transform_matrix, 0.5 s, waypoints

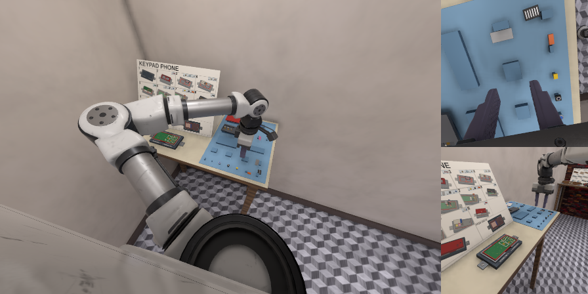R 633 27 58, 0 1 -100, -100 8 0, 38. Camera 244 20 531, 62 17 -77, 27 -96 0
matrix: -0.082 -0.997 -0.003 0.633 -0.997 0.082 0.007 0.027 -0.007 0.003 -1.000 0.058; gripper: 0.038

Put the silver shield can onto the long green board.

matrix: -0.083 -0.997 -0.001 0.631 -0.997 0.083 0.000 -0.036 0.000 0.001 -1.000 0.039
